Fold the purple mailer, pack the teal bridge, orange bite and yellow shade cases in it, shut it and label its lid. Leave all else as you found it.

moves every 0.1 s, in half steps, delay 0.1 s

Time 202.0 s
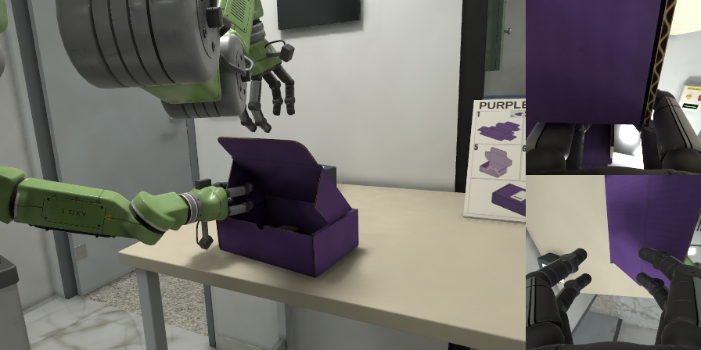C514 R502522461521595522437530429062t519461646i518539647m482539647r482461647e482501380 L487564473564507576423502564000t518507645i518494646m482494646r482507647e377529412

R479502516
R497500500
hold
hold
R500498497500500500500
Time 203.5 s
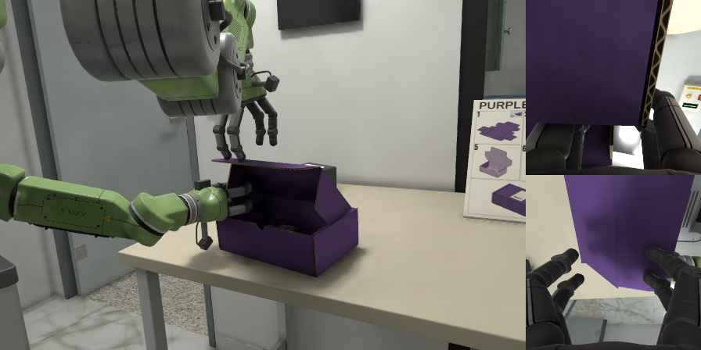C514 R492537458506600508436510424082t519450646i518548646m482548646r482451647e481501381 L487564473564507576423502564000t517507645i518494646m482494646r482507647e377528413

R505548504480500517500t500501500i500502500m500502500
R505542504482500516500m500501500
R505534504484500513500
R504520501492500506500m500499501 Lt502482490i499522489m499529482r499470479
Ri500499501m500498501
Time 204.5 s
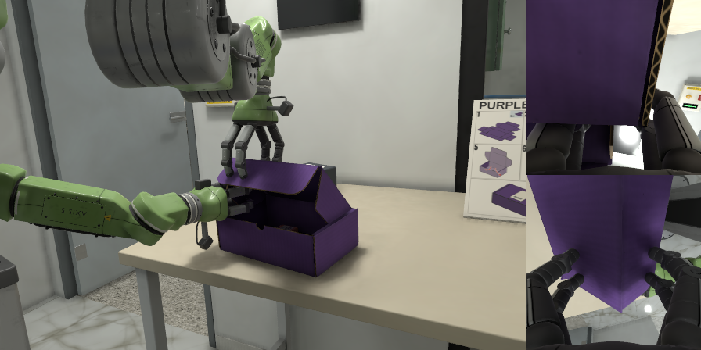C514 R493547459491599490436486424083t519451646i518550647m482550647r482451647e486497391 L487564473564507576423502564000t518507645i518494646m482494646r482507647e378528412

Ri500497500m500497500 L500498500i500499500m500499500r500501500
Rm500497500 Lt500502500i500499500m500499500r500501500
Lt500502500i500498500m500498500r500501499
Lt500503499i500497499m500497499r500503499
Lt500508500i500492500m500491499r500509499
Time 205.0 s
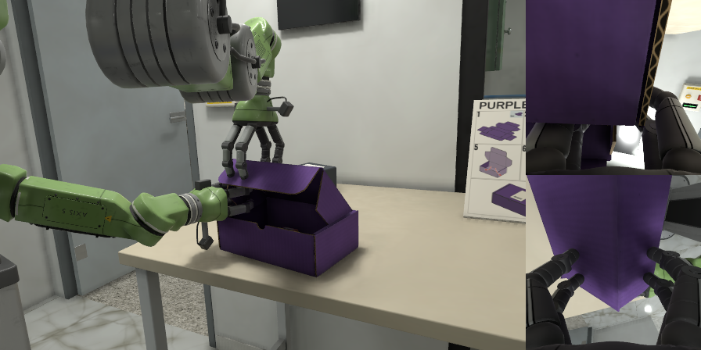C514 R493548459491599490436487424082t519451646i518549647m482548647r482451647e486497391 L487564473564506576423502564003t518510646i518491647m482491647r482509647e378528412

Lt501509500m500492500
Lt501505501i500494501r500506500
Lr500502500
hold
Lt500499500i500499500
hold
Rm500499500
L484496479496500505500
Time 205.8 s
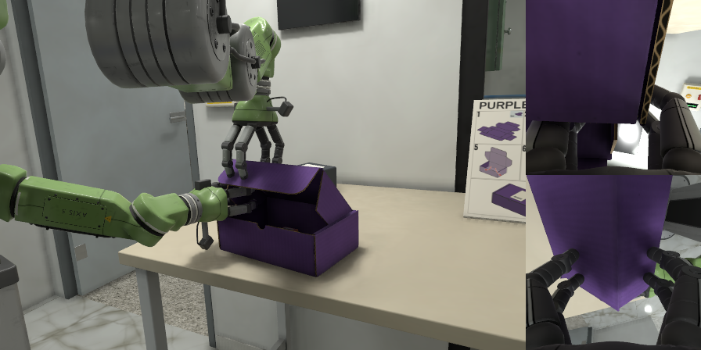C514 R493548459491599490436487424082t519451646i518549647m482548647r482451647e486497391 L487564473564506576423502564018t519517646i518483647m482483647r482517647e378528412

L460490445493500512500
Ri500497499 L441490430485500518500
L436494433478500520500i500501500m500501500
L437498466472498524500t500495500i500505500m500505500r500495500
Ri500498500 L446500512470498527500
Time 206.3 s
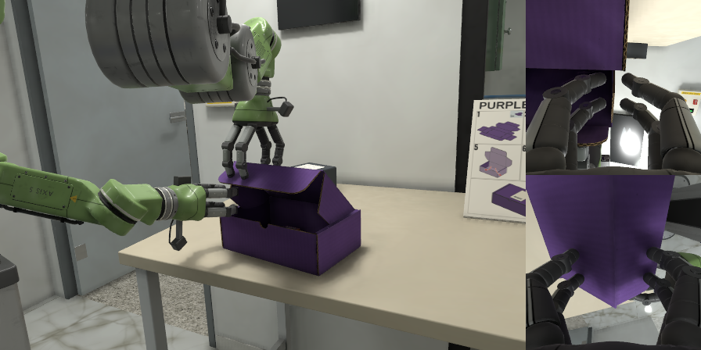C514 R493548459491599490436487424081t519451646i518548646m482548646r482451647e486497391 L476563461563522575423500564018t519517646i518483647m482483647r482517647e365522423

L452498538468500528500i500505500m500505500
L461490540470500527500t500495500i500506500m500505500r500495500
Ri500499501 L475482536468498528500i500506500m500505500r500495500
L487482534466496531500t500495500i500506500m500505500r500495500
L491484532461498537500t500495500i500505500m500505500r500495500
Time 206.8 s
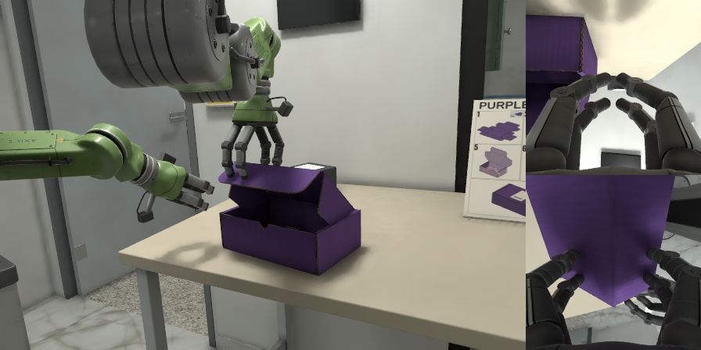C514 R493548459492599490436487424081t519451646i518548646m482548647r482451647e486497391 L463562468551558564422499563003t519510646i518491647m482490647r482510647e361515400

L490484536454498542500t500495500m500505500r500495500
L497486544458498541500t500495498i500509496m500508497r500492497
L525496557475500526500i500508496m500507497r500493497
L550506568489502509500t500496498m500507497
L559510573490502499500i500507497
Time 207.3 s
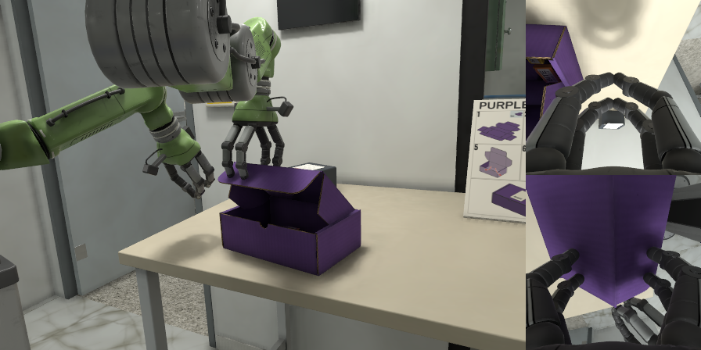C514 R493548459492599490436487424082t519451646i518549647m482549647r482451647e486497391 L463560480527587541422496562000t519506647i518494647m482494647r482506647e390522404

L561512570485504493500
L564516567470510483500
L569520561458516475500m500506497
Re500504500 L573522553454518471500t500496498i500506497e565476607
L577528539452518470500
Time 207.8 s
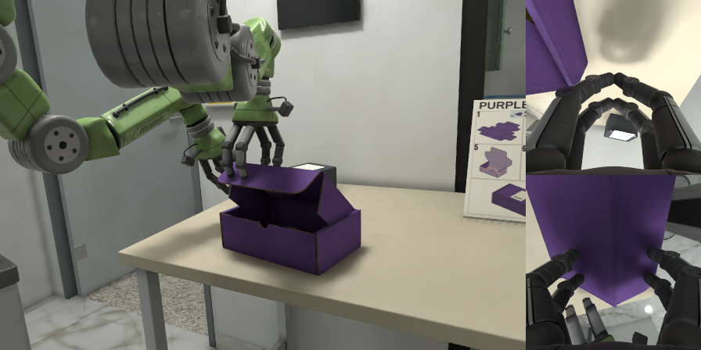C514 R493548459492599490436487424082t519451646i518549647m482549647r482451647e486498391 L481564498539590518427518566000t519506647i518494647m482494647r482506647e412523426

L580534520452518470500
L581540500452518470500m500505498r500495498
L577544476452518470500t500497499
L572546458459514474500i500506498
L565546445479508485500
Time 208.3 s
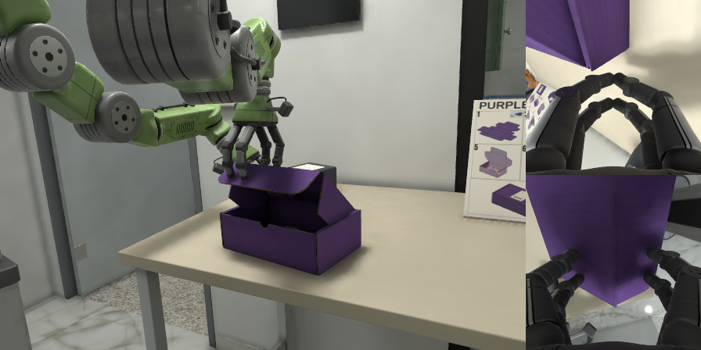C514 R493548459492599490436487424082t519451646i518549647m482549647r482451647e486498390 L503574501561574470450565558000t519506646i518494647m482494647r482506647e426515453

L552540442494502495500t500497498
L521524450i500505497
L494510464r500496497
L488504480r500496498
Lt500497499m500504498
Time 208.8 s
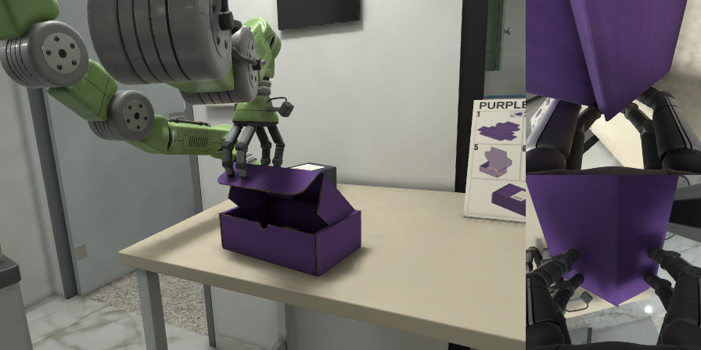C514 R493548459492599490436487424083t519451646i518550647m482550646r482451647e486498390 L513581490565566462457573553000t519507646i518495646m482494647r482506647e430516453

Ri500496500 Li500504498
Ri500495500m500496500 Lt500498499
Lm500504498
R501502498505500497500i500494500m500495500
R503506500513500490500i500496501m500496501 Lr500496498
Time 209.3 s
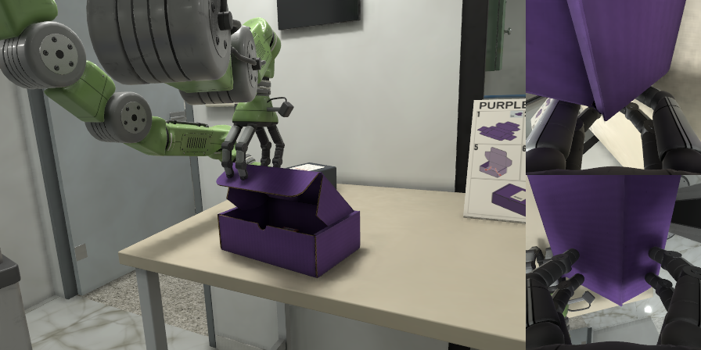C514 R493548459491599490436487424083t519451646i518551646m482551646r482451647e486498390 L512581490565566462457573552000t519507646i518494646m482494647r482507646e430517453

R501512498518500484500i500497500m500497500r500501499
R500516494524500481500t500506500i500489500m500489500r500509499
R496520492525500479500i500489500m500489500r500509500
R496520492525500479500
R495520493526500478500
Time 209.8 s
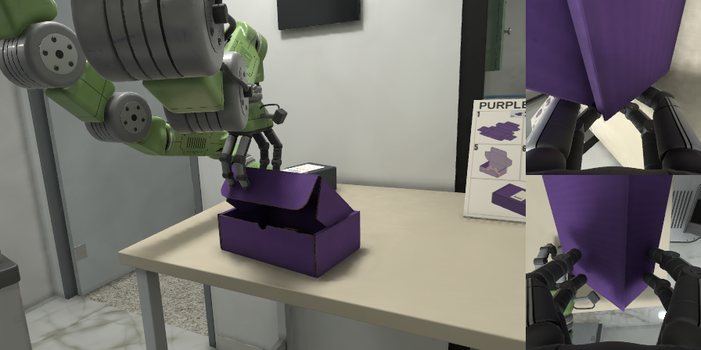C514 R493551459505600506436508424075t519455646i518546646m482546646r482457646e482507381 L512581490565566462457573552000t519507646i518494646m482494646r482507646e430517453

R495522493528500476500
R496524492528500476500
R495524491526500478500
R495526491525500479500
R495526491523500482500
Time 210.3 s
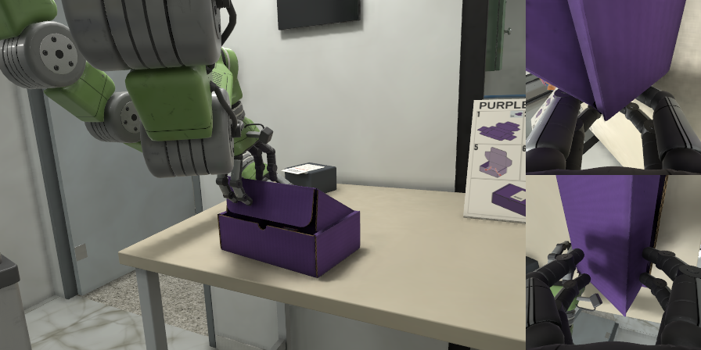C514 R492557458524593528440537429069t519457646i518542646m482542646r482460647e479517365 L512581490565566462457573552000t519507646i518494646m482494646r482507646e430517453

R495524491518500484500 Lm500503498
R494522492516500487500t500507500i500491500m500491500r500507499
R491518489505498497500t500506500i500493500m500493500r500506499
R486512483491498508500t500501500i500499500m500499500r500499500 Lr500497498
R485508480480500517500t500494500i500507500m500507500r500494500 L489490509t500500499i500501499m500501499r500499499
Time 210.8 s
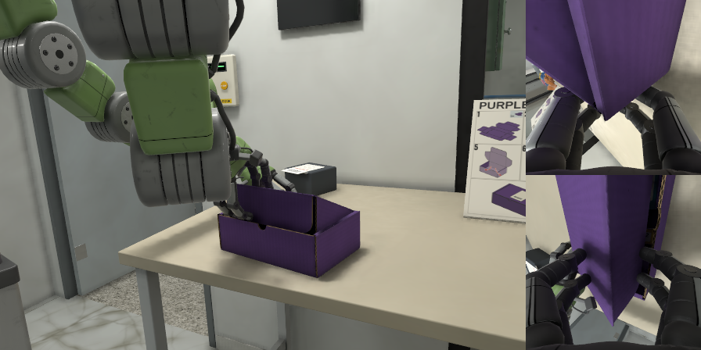C514 R491562456534585540445552435062t519461646i518538646m482538646r482461646e478521355 L512581490565566462457573552000t519507646i518494646m482494646r482506646e430517453

R486506483475500521500t500493500i500509500m500509500r500493500 L475470539t500507500i500493500m500493500r500507500
R489510485475500521500i500509500m500508500r500495500 L457452555497488497500t500514500i500485501m500486501r500514501
R491512489476500519500t500498500i500504500m500504500 L439446548494468492500t500514501i500484501m500485501r500515501
R494514492482500516500 L428444539491454489500i500489501
R495518491487500512500 L425440536491450489500t500503500i500495500m500495500r500505500
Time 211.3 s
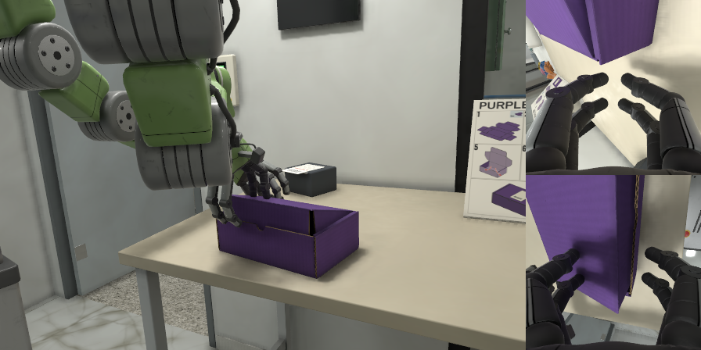C514 R487565452519596522439529427079t519452646i518547647m482547647r482452646e478518362 L504573500570563468453575546020t519519646i518483647m482483647r482517646e424517452

R496520492492500506500t499501500 L436446548490450487500i500499500m500499500r500501500
R497522495t499502500r500503500 L455456566490450487500t500499500
R500520497t499503501r500504501 L484474581490450487500m500501500r500499500
R501518498r500506501 L515496588490450487500t500499500i500501500
R500514497t500504500i500495500m500495500r500506501 L533510591491450489500
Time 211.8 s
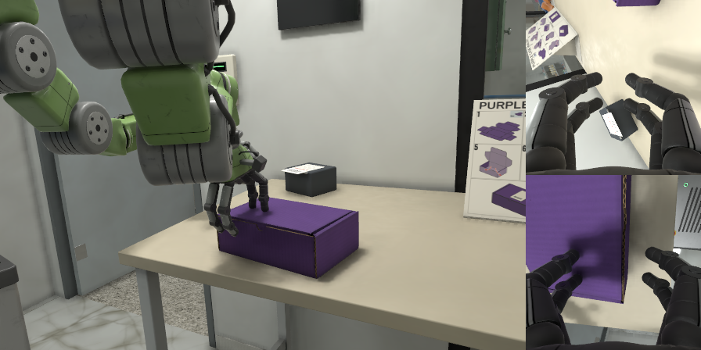C514 R486570451514598516437521425079t518452646i518547647m482547647r482449646e479518364 L490560516585553499448584515027t519521647i518479647m482479647r482522647e414520444

Rt501507500i500489500m500489500r500511501 L540512589491448489500t500499500m500501500r500499500
Rt501509499i500486499m500486499r500514500 L543514586492448488500
Ri500492500m500492500 L543516586492448488500
Rt500504500i500499500m500499500r500511500 L533510564495460491500
Rt500501500i500505500m500505500r500508500 L515504526500480497500
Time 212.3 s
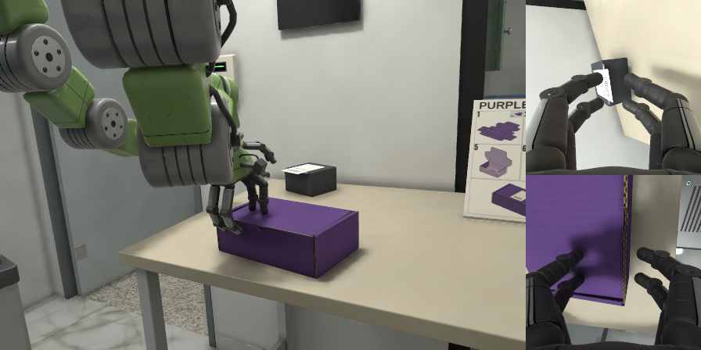C514 R487570451514597517437522426062t519457646i518535646m482535646r482452646e479518364 L501563542583545534458589484025t519520646i518479647m482480647r482520646e420519451

Rt500498500i500506500m500507500r500505500 L502500501
Ri500506500m500506500r500504500
Rt500498500i500505500m500505500
Ri500504500m500504500r500504500
Rt500499500 L503500500
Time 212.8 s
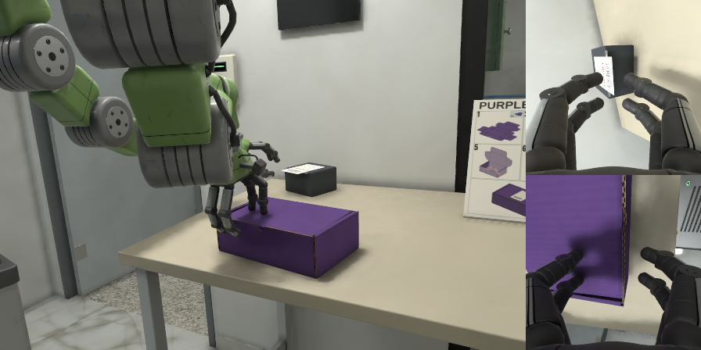C514 R486571451514597517437522425070t519456646i518542646m482542646r482451646e479518363 L502563546580544541461590480025t519520646i518479647m482480647r482520646e421518452

Rr500504501 L504500498
Rt500498501i500502501
hold
Ri500501500m500501500
hold
R501502498r500504500 L504502501i500502499m500501500r500499500
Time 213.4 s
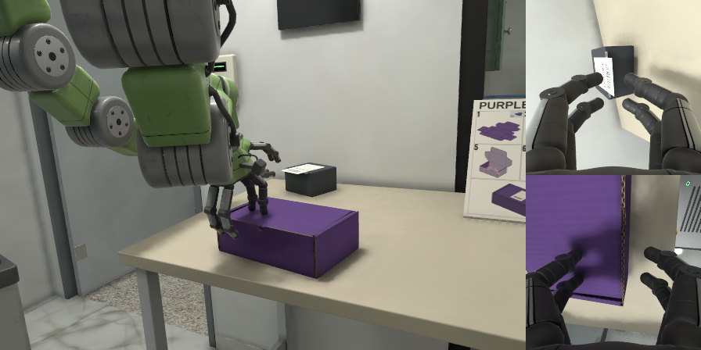C514 R486571451514597517437522425075t519455647i518546647m482544646r482451646e479518363 L503564546580544541461590480025t519520646i518479647m482480647r482520646e421518452

R501486498m500501500 L522514514500502500500t500496499i500507498m500506498r500494498
R501470498i500501500 L541526526t499500500i500501500m500501500r500499500
R501474498t500499499i500502500m500502500r500500501 L548530533500504500500t500497499i500505499m500505499r500495499
R503482497500502503500t500503499i500496500m500496500r500504500 L545528527t500501501i500498501m500498501r500502501
R508456496498508509500t500504500i500495500m500495500r500505500 L533514520500502500500
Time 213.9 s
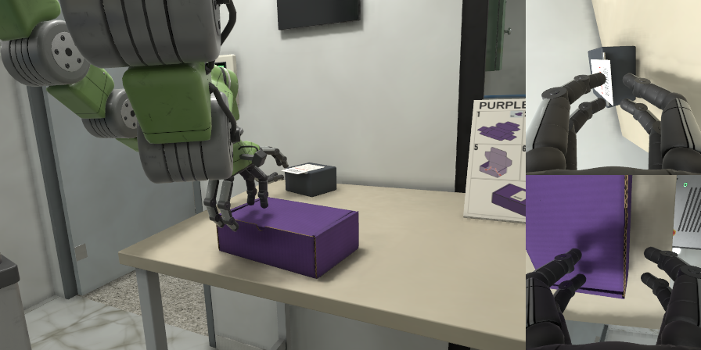C514 R486567451514598516437521425076t519454647i518546647m482545646r482454646e479517364 L510569551581544539461590481020t518519646i518483646m482483646r482517646e427514462

R522428495498516514500t500505500 L522504514e526472540
R553438490499518517500t500505500i500495500m500495500r500505500 L518498513
R581462484499520517500t500505500i500495500m500495500r500505500 L518498510t500496500i500503500m500503500r500497500
R595476483499520517500t500505500i500495500m500495500r500505500 Lt500494500i500505500m500505500r500496500
R597484484499520517500t500505500i500495500m500495500r500505500 L503498500t500494500i500505500r500495500
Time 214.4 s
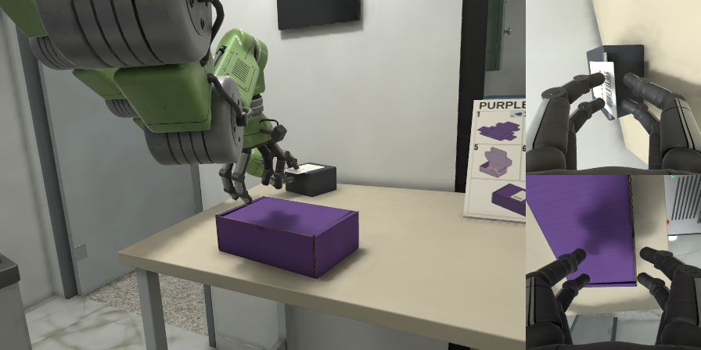C514 R497554449503599514426512434063t519460646i518539647m482539646r482460646e482513367 L517571556582543538461590482021t518519647i518482647m482482647r482518646e435505473

R595486483499518517500t500505500i500495500m500495500r500505500 Lt500494500i500505500m500505500r500495500
R594486482500518516500t500505500i500495500m500495500r500505500 Lt500494500i500505500m500505500r500495500
R594486482498520514500t500505500i500495500m500495500r500505500 Lt500494500i500505500m500505500r500495500
R595484483498520514500t500505500i500495500m500495500r500505500 Lt500494500i500505500m500505500r500495500
R595486483500520516500t500505500i500495500m500495500r500505500 Lt500495500i500505500m500505500r500495500
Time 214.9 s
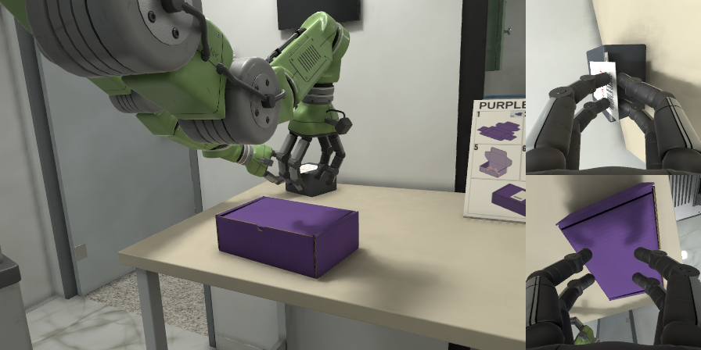C514 R523551445489598514414498449049t519468646i518533647m482532646r482467646e491508372 L518571557581544538461590481003t518509647i518489647m482489647r482511646e435504474

R587488484498518514500t500505500i500495500m500495500r500505500 Li500501500m500502500r500495500
R552492488499510507500t500505500i500495500m500495500r500505500 Lt500497499i500503499m500502499r500499500
Rt500505500i500495500m500495500r500505500 L498496496t500494497i500507497m500507497r500495498
Rt500505500i500495500m500495500r500505500 L495490493t500491495i500513494m500512494r500491495
Rt500505500i500495500m500495500r500505500 L489480488t500489495i500515493m500514494r500488494
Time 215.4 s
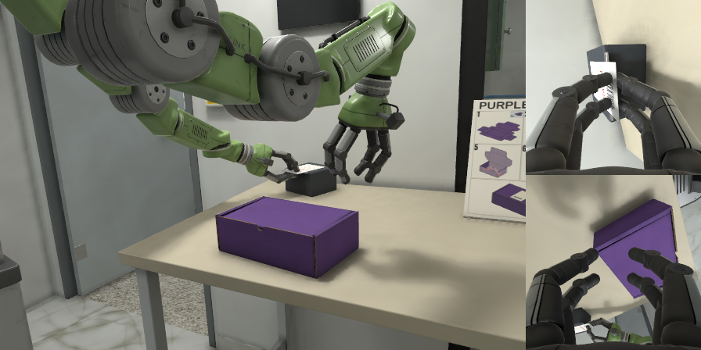C514 R540548442480597515410488459034t519476646i518526647m482525646r482474646e501503376 L518571557581544538460590481000t518506647i518491647m482491647r482507647e435505474

Rt500504500i500495500m500495500r500505500 L480474480t500490495
Rt500504500i500495500m500496500r500505500 L466468472m500511495
Rt500504500i500495500m500496500r500505500 L459454465i500515493
Rt500504500i500495500m500496500r500505500 L453444460
Rt500504500i500495500m500496500r500505500 L453432460
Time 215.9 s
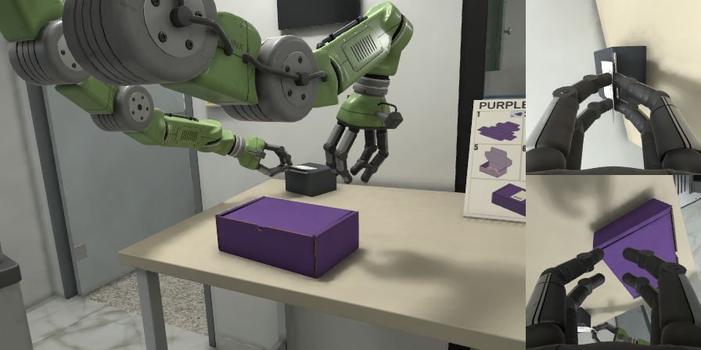C514 R539548442481597515409489459020t519482646i518519647m482519646r482481646e501503376 L511564552581544538460590481000t518504646i518492647m482494646r482506646e427513461

Rt500504500i500495500m500496500r500505500 L462428458500500500500
Rt500504500i500495500m500496500r500505500 L486446436500498500500
Rt500504500i500495500m500495500r500505500 L506468411500496500500
Rt500504500i500495500m500495500r500505500 L515478398500494500500
Rt500504500i500495500m500495500r500505500 L517478399500494500500
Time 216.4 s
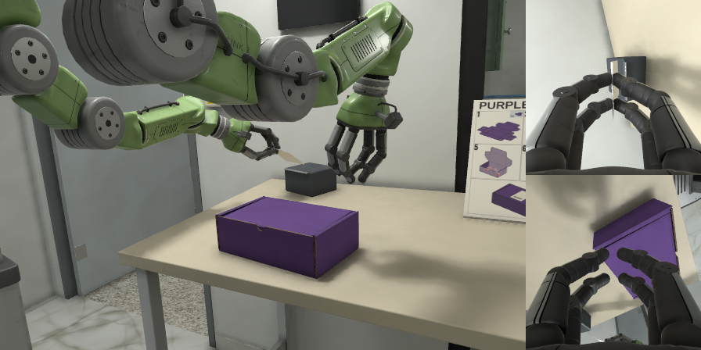C514 R539548442481597515409489459007t519488646i518512647m482513646r482488647e501503376 L504550536580545540460589480000t518504646i518492647m482494646r482506646e418518442

Rt500504500i500495500m500495500r500505500 L517480399498494499500
Rt500504500i500495500m500495500r500505500 L514482399500494497500
Rt500504500m500495500r500504500 L514484399500494500500
Rt500503499i500494498m500495498r500505498 L511484400500494500500
Rt500504498i500492496m500494497r500507497 L510488398500496500500
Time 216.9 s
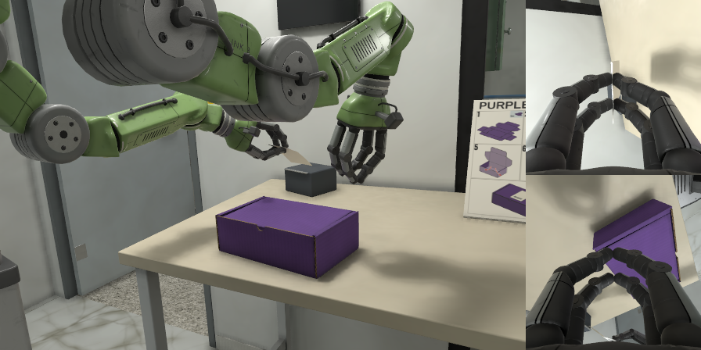C514 R539548442481597515409489459000t519493647i518507648m482507647r482493647e501503376 L508545509577546545461589477000t518504646i518492647m482494646r482506646e410519422

Rt500505498i500492497m500494497 L507492399500496500500
L504494399500494500500
L502498398500494500500
Ri500493497e502502501 L500502398497494500500e452484491
L497504398497494500500
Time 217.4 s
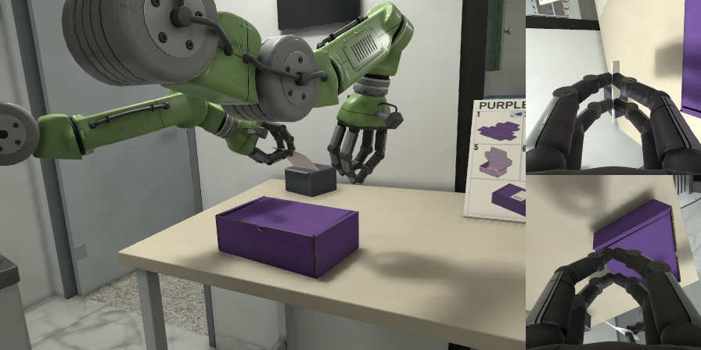C514 R539548442481597515409489459000t519494647i518506647m482507646r482494647e501503376 L510543481573546550461589475000t518504646i518492647m482494646r482506646e397517412

Rt500504498 L496502400500494500500
Ri500494497m500495498 L496504400500494500500
Rt500503498r500506498 L496504400500494500500
L496504408500494500500t500492496m500510496
Rr500505498 L498502446
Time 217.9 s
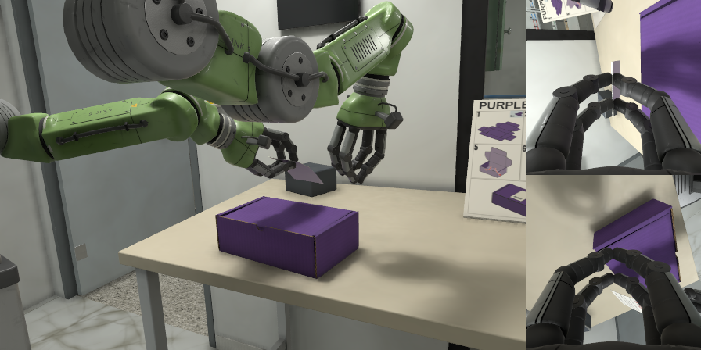C514 R539548442481597515409489459000t519494647i518506647m482507647r482494647e501504376 L509543454570547554463588472000t518504646i518492647m482494646r482506646e388515417

L499500483
hold
hold
Rt500503498i500495497
Rm500496497
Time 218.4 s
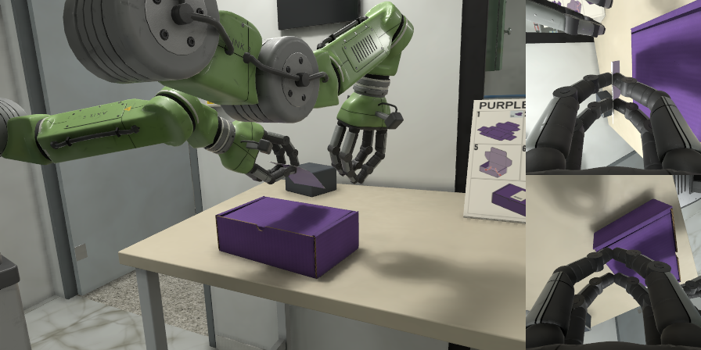C514 R539548442481597515409489459000t519493647i518505647m482507647r482494647e501504376 L509544447569547555463588471000t518504646i518492647m482494646r482506646e388516419

R498498499m500496498 L498500499
L497500497
R497498497r500504498
Ri500496498
R498498499
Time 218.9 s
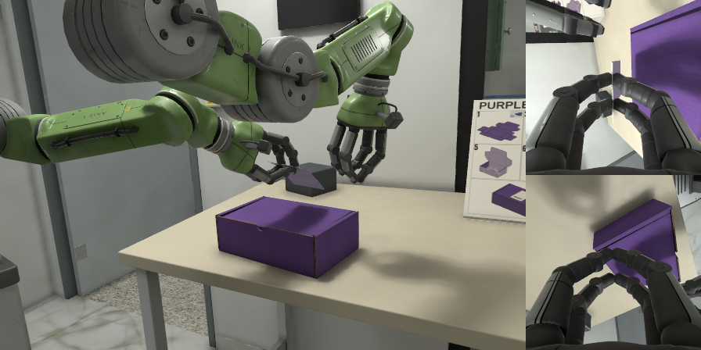C514 R539548442481597515409489459000t519493646i518505646m482507646r482495647e501504376 L508544447569547555463588471000t518504646i518492647m482494646r482506646e388516419

Rt500502499r500504498
L499514502
L498536506500502500500
R483504514498500496500 L496544505500504500500
R459510539495502491500m500496498 L496540499
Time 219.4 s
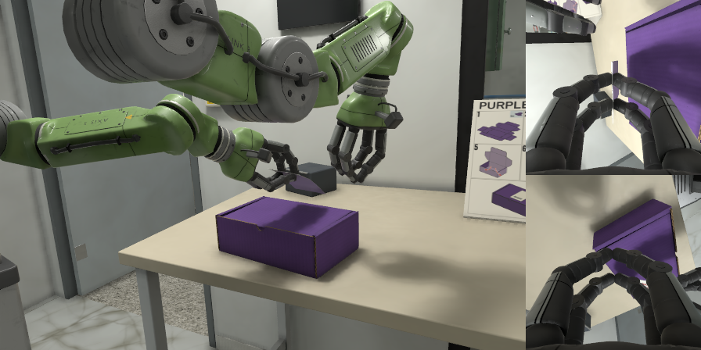C514 R539548442482597515409489459000t519493646i518506646m482507646r482495646e501503376 L508549448570547554463588471000t518504646i518492647m482494646r482506646e388516419

R442516556492502488500 L492534494499500502500
R439518561492502485500 L488532487496500505500
R438520558493502486500r500503498 L486532483495500506500
R441526555493500486500 L486534483494500508500
R451542537493500486500 L489532485492500509500
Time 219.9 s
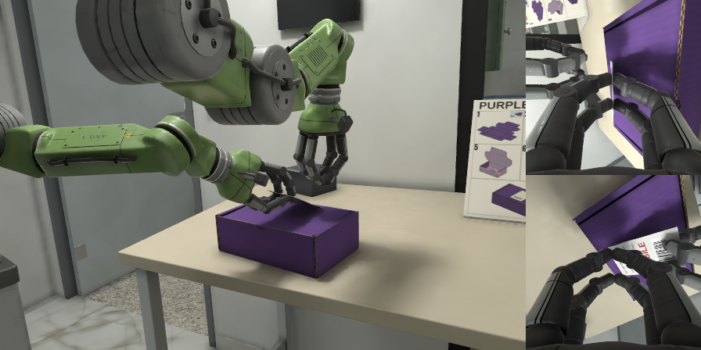C514 R525553457493599508408497461000t519493646i518506646m482507646r482494646e496505383 L506559446568551552459586469000t518504646i518492647m482494646r482506646e387518419

R464560512493502486500 L492528488490500512500
R478560498496502489500 L496516492491500511500
R491546495 L498506496m500509496r500490495
R500526497 L498498499t500496498i500507497m500504498r500495498
R500510497 L500494500t500501500i500500501m500500501r500501500
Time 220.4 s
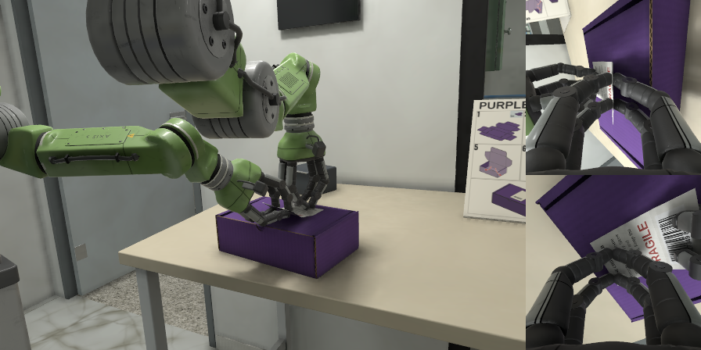C514 R518567460502600503408503462000t519493646i518506646m482507646r482494646e491509386 L504564444564559549453581464000t518504646i518492647m482494646r482506646e388517419

L500494500i500499500m500499500
Rt500506497i500491496m500491496r500509496 Lt500502500i500498500m500498500r500501500
Rt500509496i500487494m500487494r500513494 L498496499t500502500i500497500m500497500r500502500
L500494497t500504500i500496500m500496500r500503500
R500504497t500509497 L500494497t500512500i500491500m500491500r500511500
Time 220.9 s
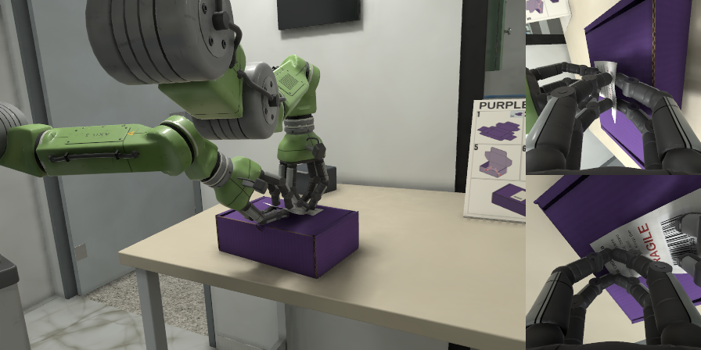C514 R518567461503600503408504462000t519493645i518505645m482506645r482495646e491510386 L504563444564559549453581464001t518507647i518490647m482491646r482509646e388517419

Ri500487495m500487495 L500492497t500518499i500487499m500486500r500518499
Rt500509497r500513495 L498492496t500524498i500483500m500482501r500524499
Ri500486494 L495494496t500523497i500485500m500484501r500525498
L495494496t500518497i500491500m500490500r500520498
Rt500509496i500485494m500486494r500514494 L497494497r500515498
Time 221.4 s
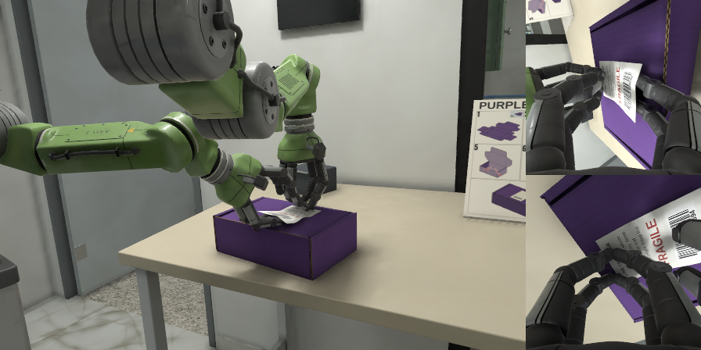C514 R518567461503600503408503462000t519494646i518505646m482506646r482495646e491509386 L505561444564559549454581464046t518534645i518472647m482473647r482533645e388517419

L498498496t500505500i500503499m500504499r500505500
L495498496t500494501i500509498m500510498r500492500
Rr500514493 L495496496t500488502i500514497m500515497r500484500
L497494497t500487501i500513497m500514497r500483499
Lt500490500i500510498r500487499
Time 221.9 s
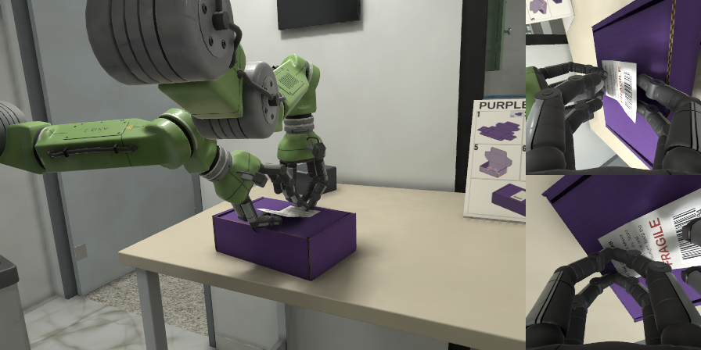C514 R518567461503600503408504462000t519494646i518505646m482506646r482495647e491509386 L504560444564559549453581464037t518532645i518480645m482481645r482529645e388517419

Lt500500501i500488502m500487502r500505501
Li500485503r500510502
Lr500512503
Lm500493501r500508502
Lr500505501
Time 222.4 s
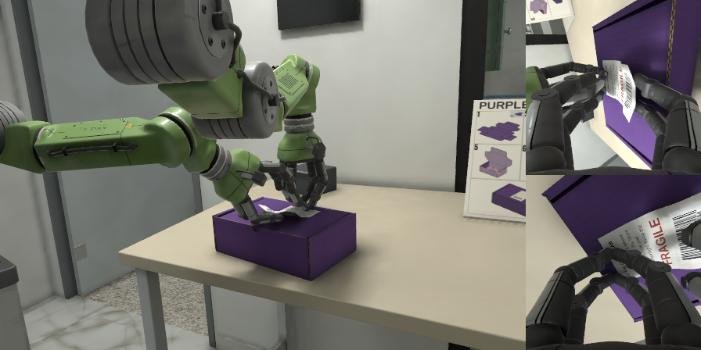C514 R518567461503600503408504462000t519494646i518505646m482506646r482495647e491509386 L504560443564559549453581464043t518530646i518471646m482471646r482532647e388516419

hold
L501500498r500501500
Lr500499500
hold
Lr500497499
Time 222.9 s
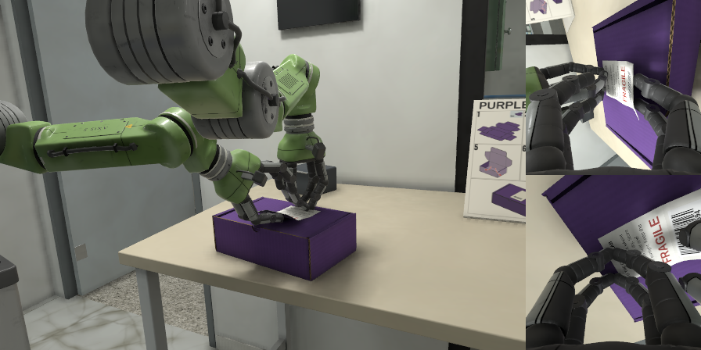C514 R518567461503600503408504462000t519494646i518505646m482506646r482495647e491509386 L504560443564559549453581464044t518530646i518470646m482470646r482535647e388517419

Lr500497499
Lr500497499
Lr500497499
Lr500498500
Lr500498500
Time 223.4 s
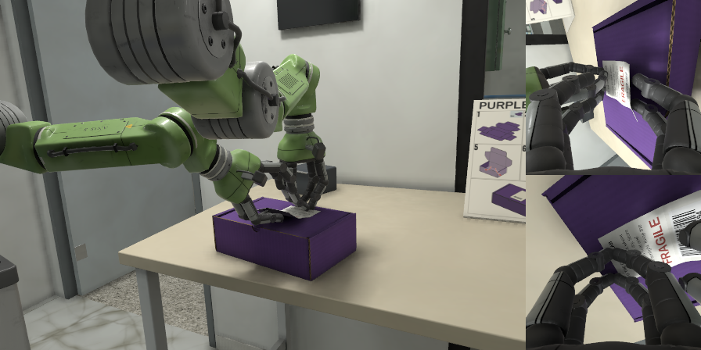C514 R518567461503600503408504462000t519494646i518505646m482506646r482495647e491509386 L504560443564559549453581464044t518530646i518470646m482470646r482531646e388517419

hold
L500498500t500503500i500497500m500497500r500502500
L500496497t500504500i500496500m500496500r500505500
L498494496m500496500
Lr500505500
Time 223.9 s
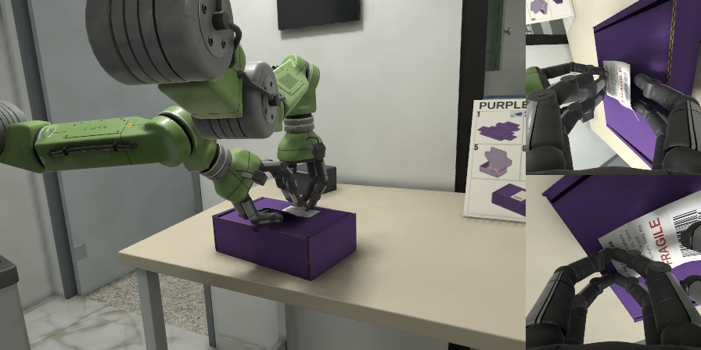C514 R518567461503600503408504462000t519494646i518505646m482506646r482495647e491509386 L504559443564559549453581464050t518533646i518467646m482467646r482532647e388516419

L497498497r500504500
hold
hold
hold
hold
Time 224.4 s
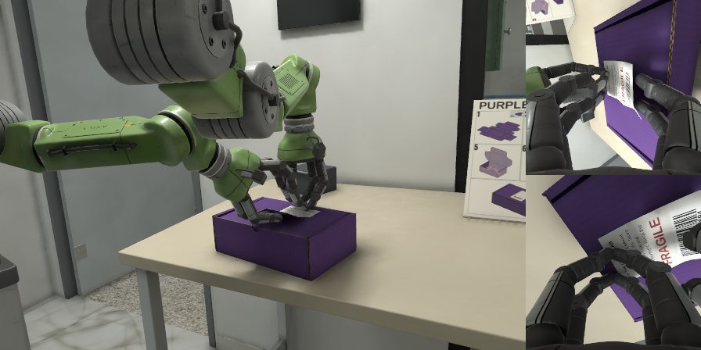C514 R518567461503600503408503462000t519494646i518505646m482506646r482495647e491509386 L504559443564559549453581464052t518534646i518466646m482466646r482535647e387516419

hold
hold
hold
L497496495t500505500i500495500m500496500r500504499
L495494493
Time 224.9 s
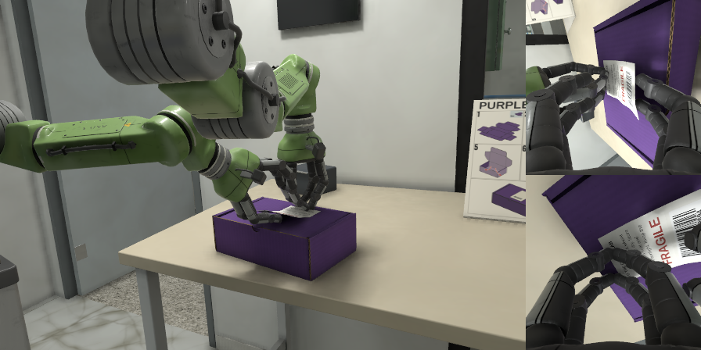C514 R518567461503600503408504462000t519494646i518505646m482506646r482495647e491509386 L504559443564559549453581464052t518534646i518466646m482466646r482536647e387516419

Li500496500m500496500r500502500
hold
hold
hold
L482500477t500494500i500506500m500506500r500495500
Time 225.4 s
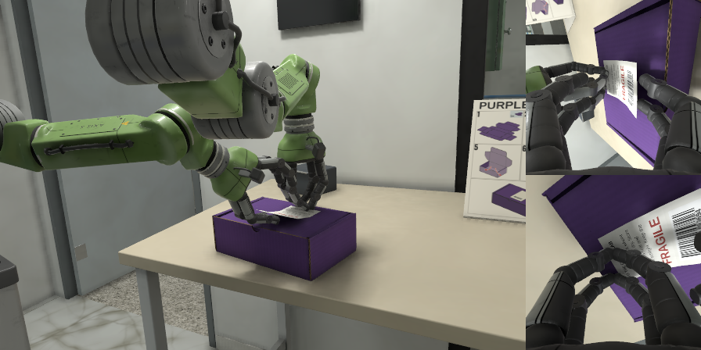C514 R518567461503600503408504462000t519494646i518505646m482506646r482495647e491509386 L503558442564559549453581464061t518539646i518462646m482462646r482539647e387516420

L464502456t500489500i500511500m500511500r500489500
L453506447496494505500t500488500i500512500m500512500r500488500
L452510449494488508500t500488500i500512500m500512500r500488500e498502527
L453522466492486509500t500489500i500512500m500512500r500488500e498506522
L455534485494488508500t500498499i500503499m500504499r500496499
